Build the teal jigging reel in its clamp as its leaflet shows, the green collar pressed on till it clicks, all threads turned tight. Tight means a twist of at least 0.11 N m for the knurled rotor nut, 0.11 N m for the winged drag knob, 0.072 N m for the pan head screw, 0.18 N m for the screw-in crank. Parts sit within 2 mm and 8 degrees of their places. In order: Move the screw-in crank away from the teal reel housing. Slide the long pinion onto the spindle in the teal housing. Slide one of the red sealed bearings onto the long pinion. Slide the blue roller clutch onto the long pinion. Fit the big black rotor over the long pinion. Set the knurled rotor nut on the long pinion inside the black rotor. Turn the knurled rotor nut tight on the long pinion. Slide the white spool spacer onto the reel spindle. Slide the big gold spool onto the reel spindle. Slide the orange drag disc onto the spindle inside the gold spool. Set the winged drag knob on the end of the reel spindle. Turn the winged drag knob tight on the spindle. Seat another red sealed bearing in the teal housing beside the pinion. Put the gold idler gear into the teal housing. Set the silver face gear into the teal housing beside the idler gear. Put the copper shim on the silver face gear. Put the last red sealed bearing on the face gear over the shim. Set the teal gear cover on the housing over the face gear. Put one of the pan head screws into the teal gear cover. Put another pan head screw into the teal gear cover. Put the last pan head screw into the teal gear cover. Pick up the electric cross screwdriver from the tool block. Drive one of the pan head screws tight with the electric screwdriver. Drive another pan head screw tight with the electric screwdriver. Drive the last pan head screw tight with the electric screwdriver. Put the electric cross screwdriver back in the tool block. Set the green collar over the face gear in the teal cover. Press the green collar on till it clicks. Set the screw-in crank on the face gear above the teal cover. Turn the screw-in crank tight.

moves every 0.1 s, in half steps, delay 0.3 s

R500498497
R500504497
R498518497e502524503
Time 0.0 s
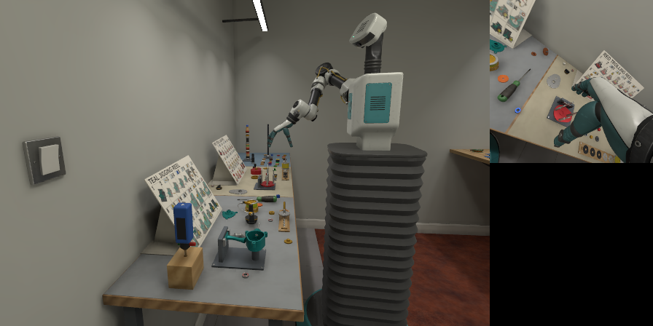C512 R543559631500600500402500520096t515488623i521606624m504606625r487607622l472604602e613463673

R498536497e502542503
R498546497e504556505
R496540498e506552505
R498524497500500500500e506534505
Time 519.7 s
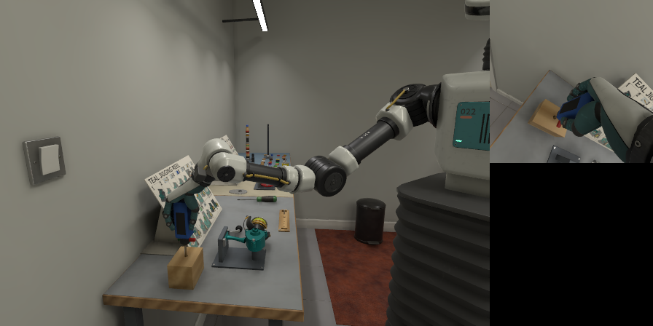C512 R451580434500600500401500514035t516523624i522573625m504573625r487573621l472569609e551552447

R503434500
R503446500
R503466500
hold
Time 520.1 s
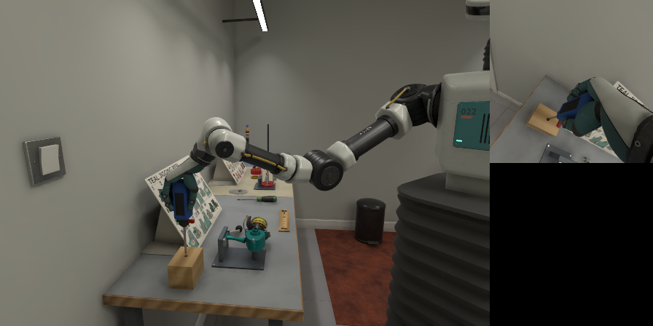C512 R451566434500600500401500514035t516523624i522573625m504573625r487573621l472569609e548547446

hold
R504494499
hold
R519490488500502500500
R540486467503504500500
R559482452503506500500
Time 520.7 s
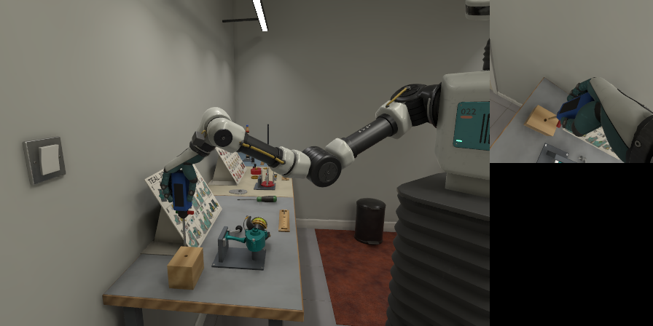C512 R451563434500600500401500514035t516523624i522573625m504573625r487573621l472569609e548545445

R564482448502508499500
R555482457502508499500t501538485
R541486468
R527490482
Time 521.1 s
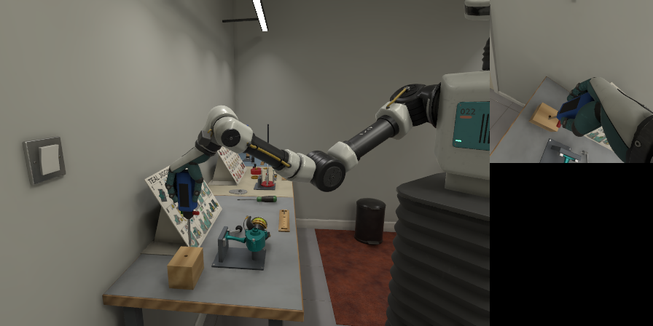C512 R458561427500600501401500517035t517523624i522573625m504573625r487573621l472569609e552550440

R512492493
hold
hold
hold
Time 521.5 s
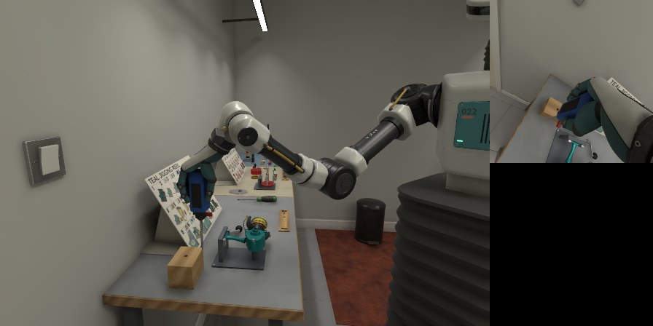C512 R465559422501600501402500520035t516523624i522573625m504573625r487573621l472569609e555552437

hold
hold
B499499501
B495496502
B488491503
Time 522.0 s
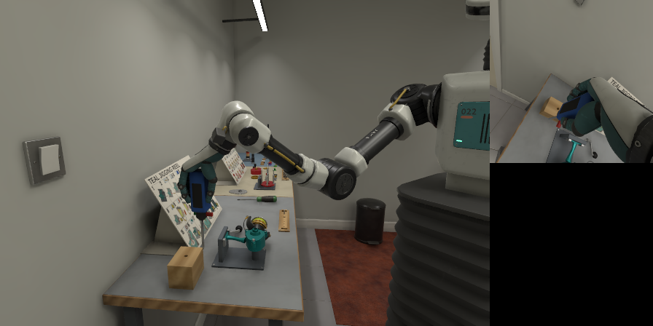C512 R465559422501600501402501520035t516523624i522573625m504573625r487573621l472569609e554552437

B482486504
B477481506
B472477507
B468475509
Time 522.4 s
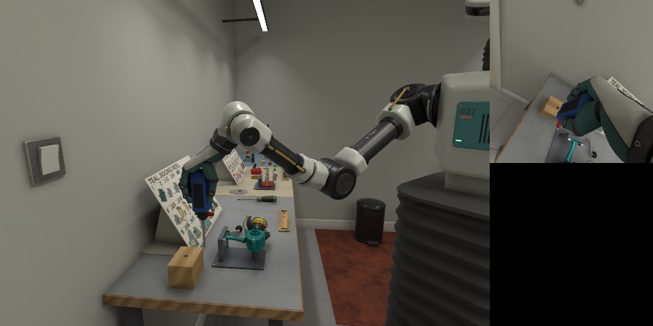C512 R467560425501600502402501519035t516523624i522573625m504573625r487573621l472569609e556552442

B465472509
R505494496t500538485m501486496 B464470510
B462469510
B462469511
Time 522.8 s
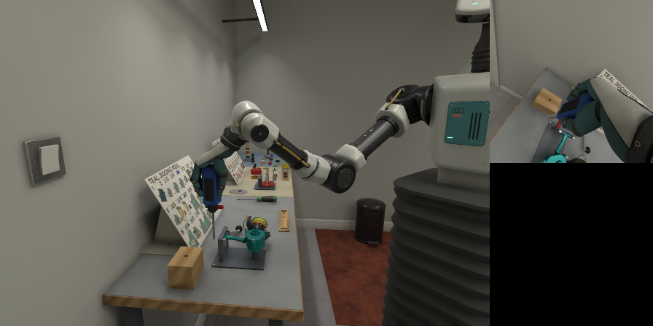C512 R473559438501600501401501516035t516523624i522573625m504573625r487573621l472569609e561552455

B462470510
B464471510
B466473509
B469475508
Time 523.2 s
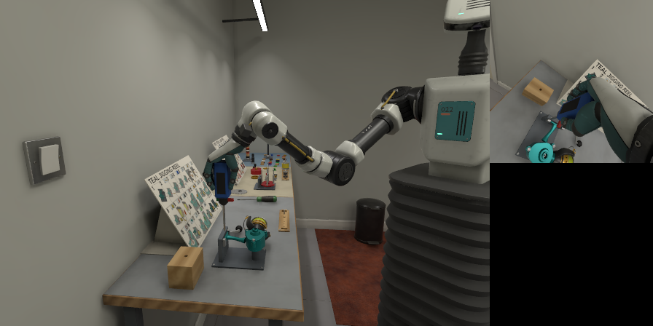C512 R479559452501600501401501513035t516523624i522573625m504573626r487573621l472569609e567552473

B474479507
B479483506
B485487504
B491492502
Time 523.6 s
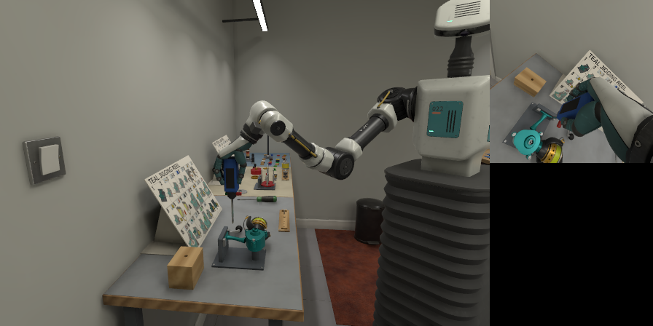C512 R485559465501600501401501511035t516523624i522573625m504573626r487573621l472569609e572552487

hold
hold
hold
hold
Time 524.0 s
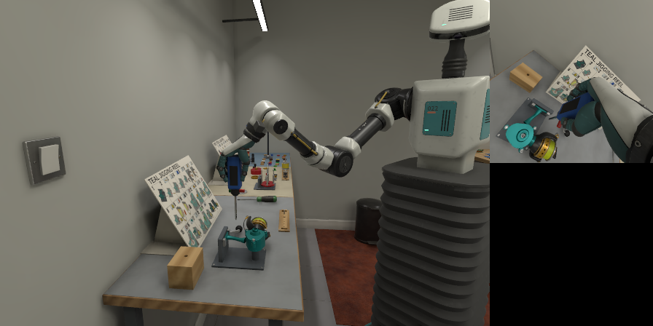C512 R486559469501600501400501510035t516523624i522573625m504573626r487573621l472569609e573552491

R504492505500502500500
hold
hold
hold
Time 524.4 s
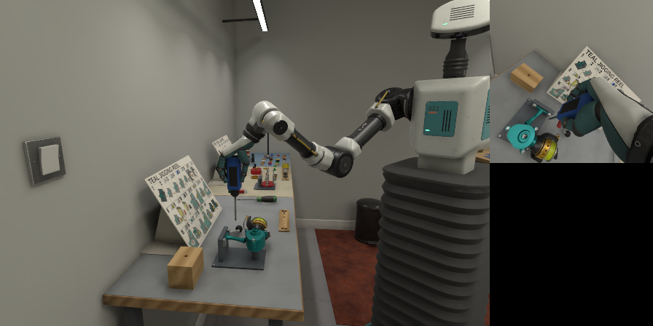C512 R486559468501600501401501510035t516523624i522573625m504573626r487573621l472569609e573552492

hold
R528496484500502500500
R550496469500504500500
R554498466502504499500
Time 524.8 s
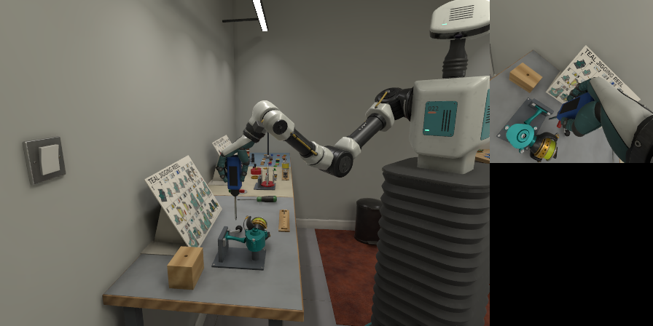C512 R486559468501600501401501511035t516523624i522573625m504573626r487573621l472569609e573552491

R539498475503504500500
R520500487
R508498497
hold
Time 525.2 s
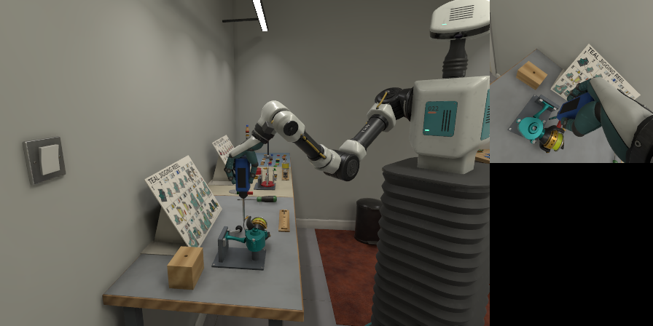C512 R494560463501600502401501513035t516523624i522573625m504573626r487573621l472569609e578555487

hold
hold
R504500499
R503508500497500500500
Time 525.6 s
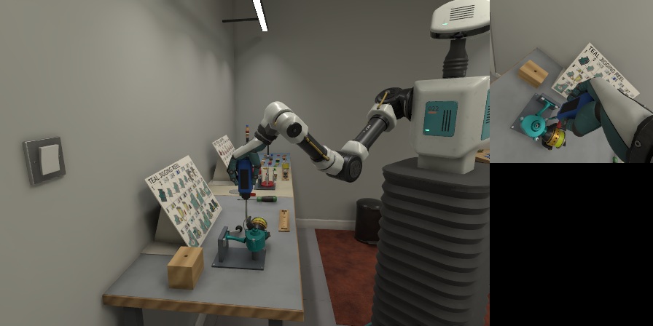C512 R494560462501600502401501514035t516523624i522573625m504573626r487573621l472569609e579555486

R503512500
R501508502
R503506500
R503504500
R504504499
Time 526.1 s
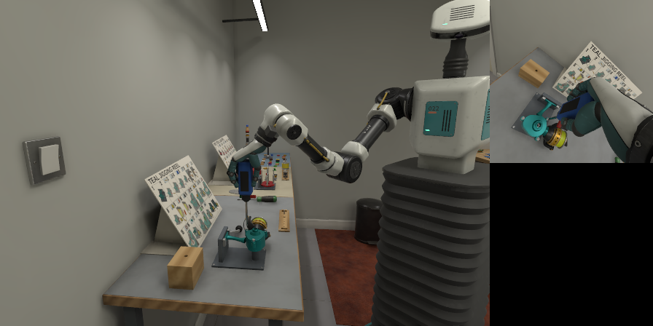C512 R495563462502600501401502514035t516523624i522573625m504573626r487573621l472569609e579557487

R503504500
hold
R503504500
hold
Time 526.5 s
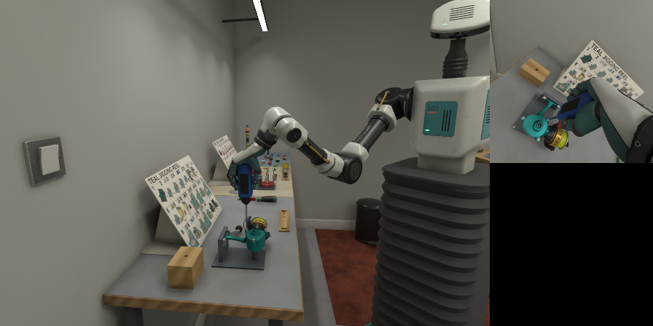C512 R494564462501600501401501514035t516523624i522573625m504573626r487573621l472569609e580557488

hold
R503506500
R503510500
hold
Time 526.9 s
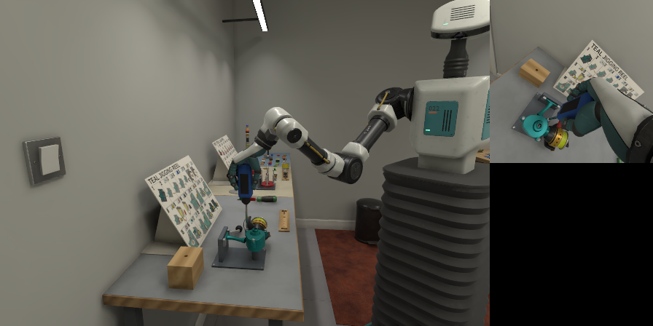C512 R494564462501600501401501514035t516523624i522573625m504573626r487573621l472569609e580557488

hold
hold
hold
hold
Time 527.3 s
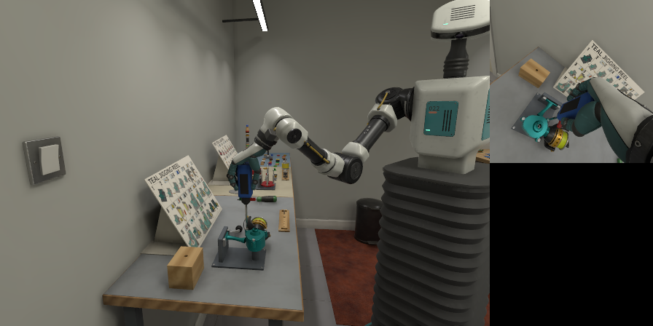C512 R494565462501600501401501514035t515523624i522573625m504573626r487573621l472569609e580557488

hold
R504510499
hold
Rt502537486m501485495r501494499
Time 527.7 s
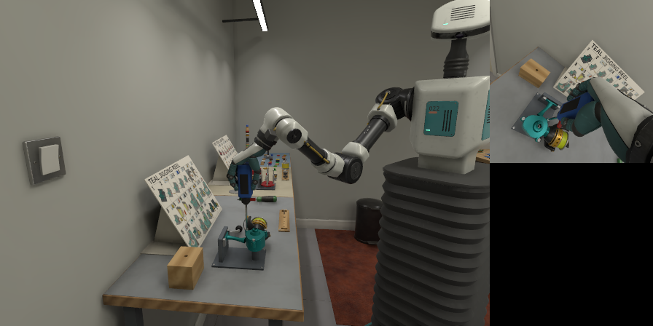C512 R494565462501600501401501514035t515523624i522573625m504573626r487573621l472569609e580557488

hold
hold
hold
hold
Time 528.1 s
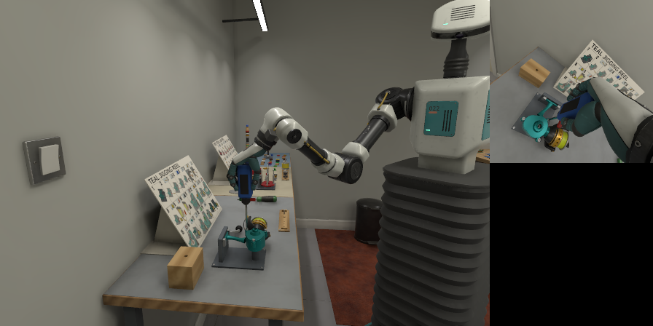C512 R494565462501600501401501514035t516523624i522573625m504573625r488573622l472569609e580557488

hold
hold
Ri497475492
hold
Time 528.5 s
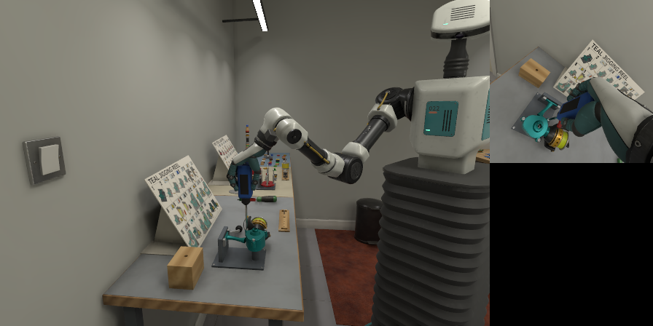C512 R494565462501600501401501514035t516523624i522573625m505573625r488573622l472569609e580557488

hold
Ri500476493
hold
R504510502
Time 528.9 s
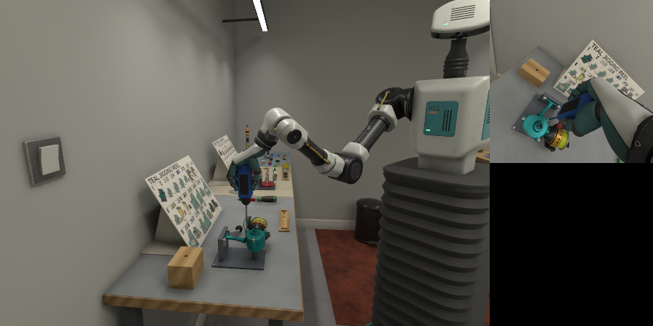C512 R494565462501600501401501514035t516522624i519573625m505573625r488572622l472569609e580557488

hold
hold
hold
hold
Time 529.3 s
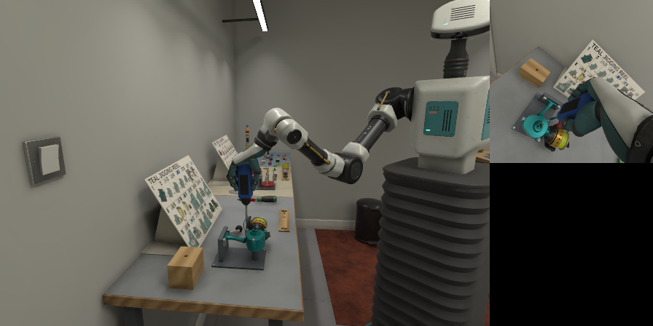C512 R494565462501600501401501514035t516522624i519573625m504573625r488572622l472569609e580558488

hold
hold
hold
R504508499
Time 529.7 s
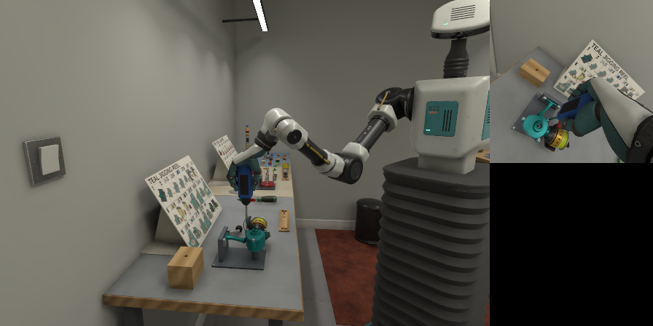C512 R494565462501600501401501514035t516522624i519573625m504573625r488572622l472569609e580558488

hold
hold
hold
hold
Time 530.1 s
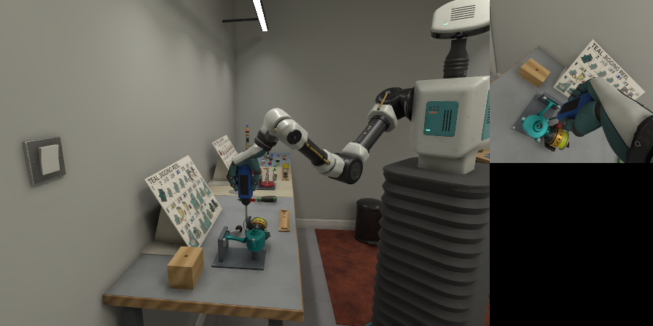C512 R494565462501600501401501514035t516522624i519573625m504573625r488572622l472569609e580558488

hold
hold
hold
hold
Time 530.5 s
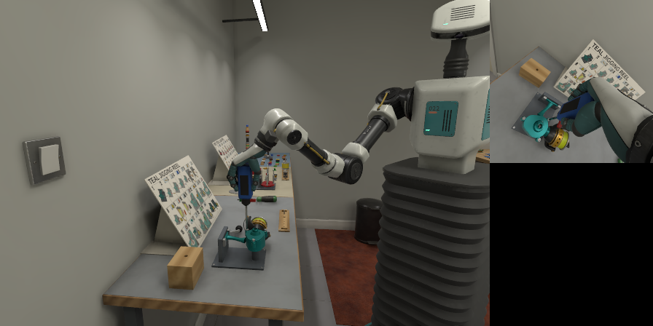C512 R494565462501600501401501513036t515522624i519573625m505573625r488573622l472569609e580558488

Rt509540485i500480494m500487495
Rt514542485i500483495r500492498
Rt519543485i500486495
Rt522544485i500487496m499489497r499492498
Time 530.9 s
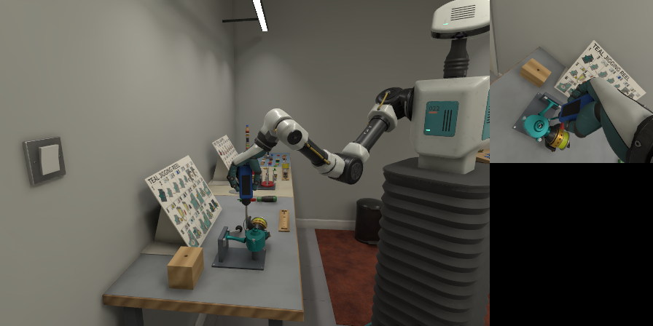C512 R495566462501600501401501512035t504519623i520568624m505572625r489576622l472569609e580558488

Rt523544484
Rt524544484
hold
Rt525545483r498493499
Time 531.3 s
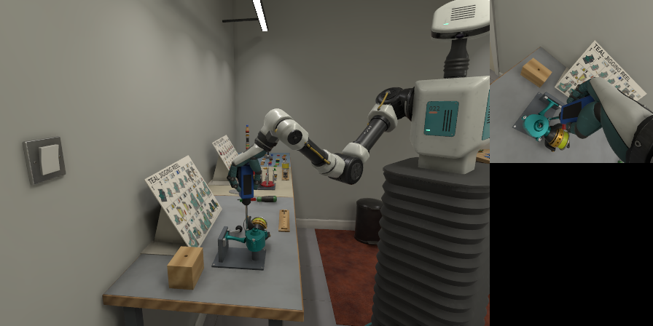C512 R495566462502600501401501511035t503519623i521566624m505572625r489577621l472569609e580558488

R502504503501502502500
R502502503501490502500
R504498502500478500500
R504494502500472500500t523544482i498485495m499488496
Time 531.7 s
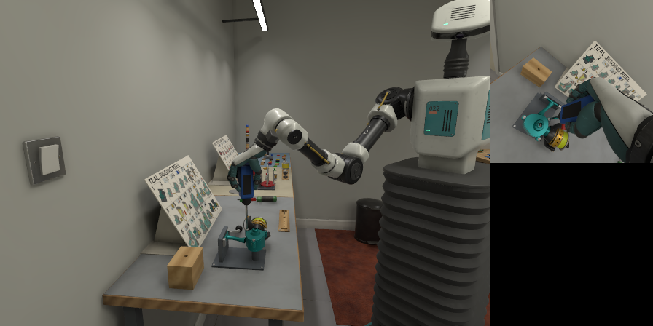C512 R495566462501600501401501510035t505519623i521567624m505572625r489577621l472569609e580558488

R504490499500470500500
R504488499501474502500t519544482i498482494r499494499
R505486496500476503500
R505484496500480503500t515542483i500479494r500495499
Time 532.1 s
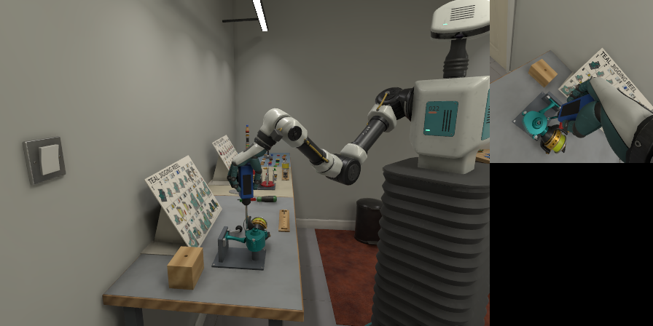C512 R495565463502600502401502490036t513520624i520570625m504572625r487574621l472569609e579560492

R505484496498482501500
R505486496498486501500
R505486496497486502500t509539484i499476492m500487495r500495499
R505486496498486501500
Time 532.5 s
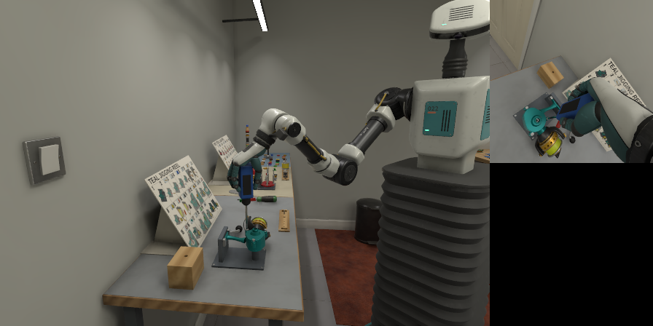C512 R495565463501600503403502474035t520522624i520573625m504572625r487572621l472569609e578560495

R506486498498488501500t505538484
R504484499498490501500
R504484499498492501500t503538485
hold
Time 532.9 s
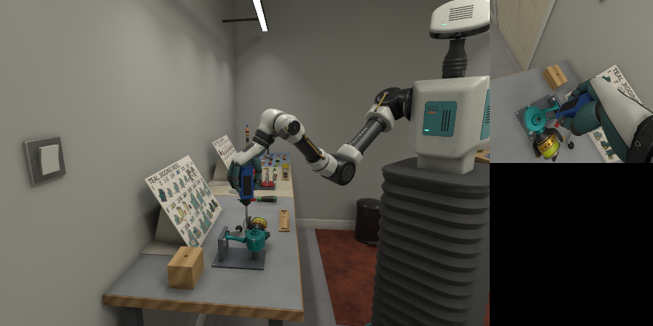C512 R496565463501600502407502464035t523523624i519573625m503571625r487569621l472569609e578561497

Rt500538485i501475492
hold
Rt499538485r501498500
Rt497537485i501474492m502488496r501498500
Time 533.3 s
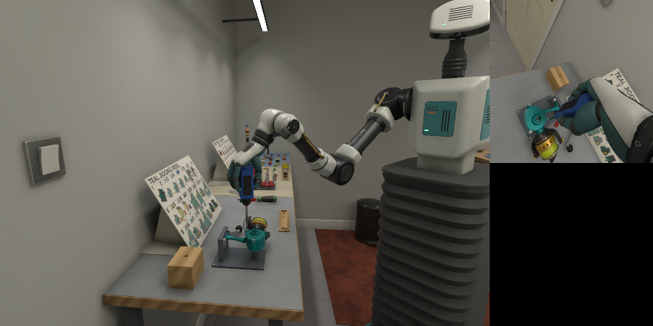C512 R496565463501600502408501460034t523523624i519574625m503571625r487569621l472569609e578561498

hold
R501500502t496537485r500497500
R503502500
R504502502t495537485
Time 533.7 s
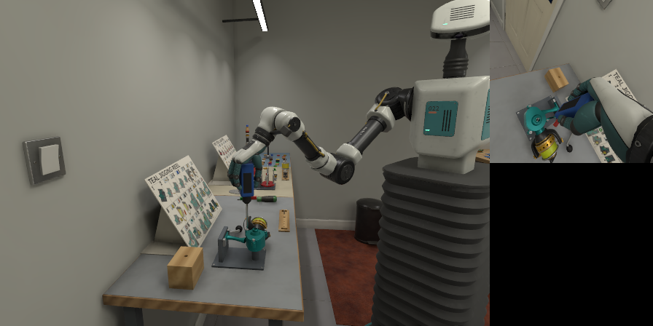C512 R496564462500600502408501460034t523523624i521574625m503571625r487568621l472569609e577560498

hold
Rt495537485m501487495r501495499
hold
hold
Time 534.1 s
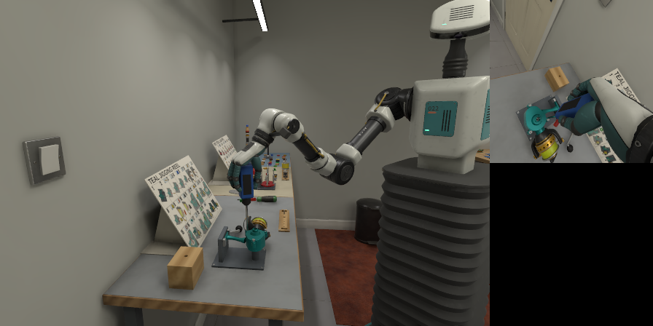C512 R496565463501600502408501461034t521523624i521573625m503572625r487569622l472569609e577561499

R504494499500494500500t495537485
R504492499500488500500
R503492500500484500500
R503494500500486500500
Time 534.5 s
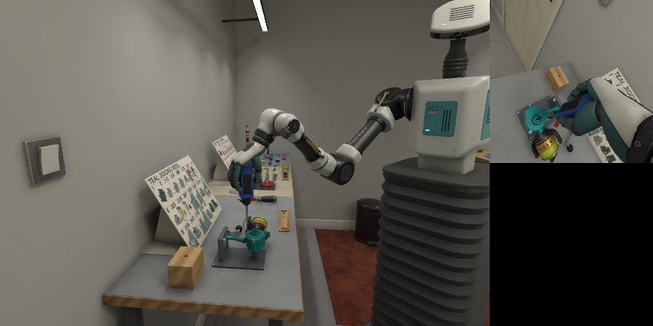C512 R496565463501600501409501459035t520523624i521573625m503572625r487569622l472569609e577561499

R504494499500490500500
Rt497538485i499477493r501493498
hold
hold
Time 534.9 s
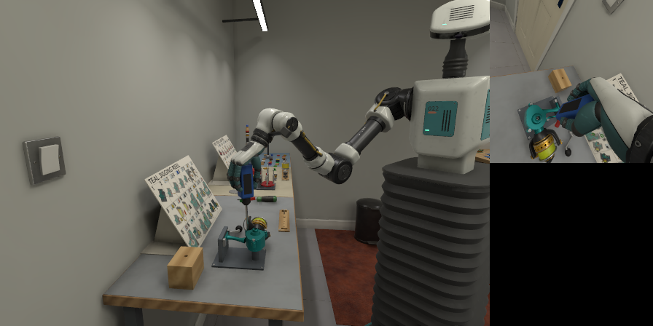C512 R496565463501600501413501451035t517522624i521572625m503572625r487570622l472569609e576560501

hold
hold
R503492500
R504488499
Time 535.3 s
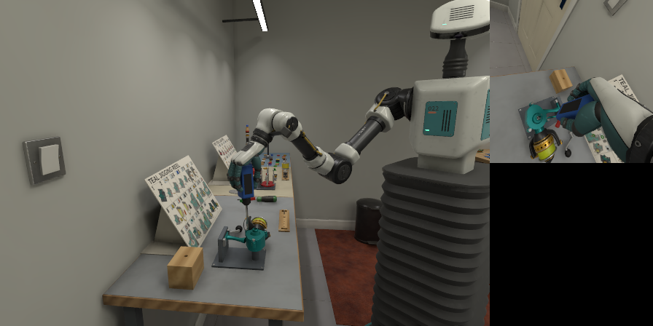C512 R496565463501600501413501451035t516522624i521572625m503572625r487571622l472569609e576560501

hold
Rt497539485r501493498
hold
hold
R503480500
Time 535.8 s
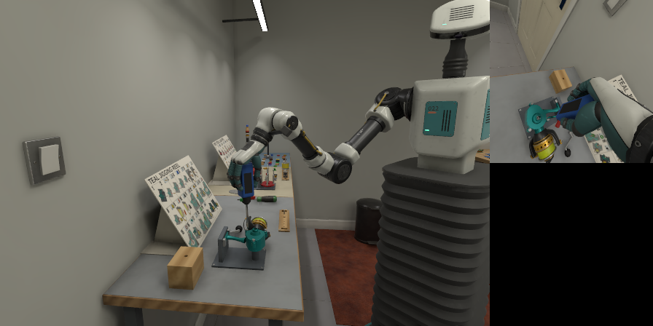C512 R496564463501600501413501451035t515522624i521572625m503572625r487571622l472569609e576560501

R504468499501502502500
R512466499501512502500
R522478496500522500500
R528486494500532500500t502540484r501493498
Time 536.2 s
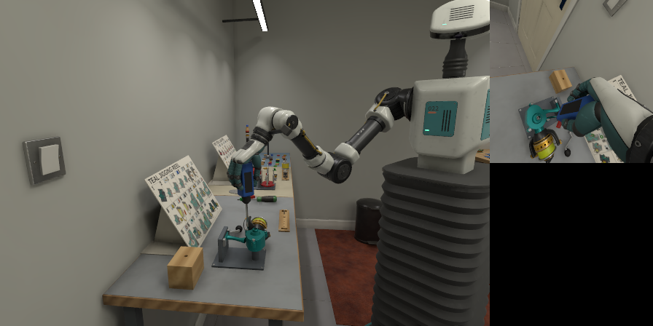C512 R496561463500600502413501451036t513521624i521571625m504572625r487572622l472569609e575559500

R531492494500536500500
R532494493501540502500
R531494494501540502500
R531494494503538500500
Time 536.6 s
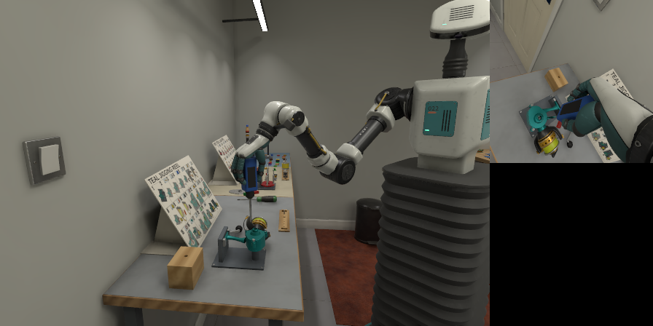C512 R500559462501600501405501469036t513521624i521571625m504572625r488572622l472569609e579560494

R531496494502538499500
R531496494502538499500
R528498494500534500500t503540485m501487495r500493498
R521506494501524502500
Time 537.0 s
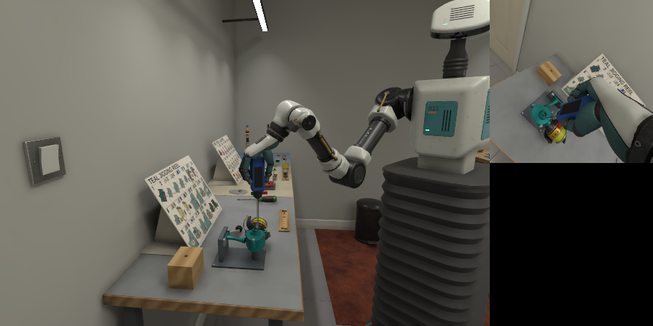C512 R506559461501600502400501495036t513521624i521571625m504572625r488572622l472569609e585561487

R513514497500512500500
R507512500500504500500
hold
hold
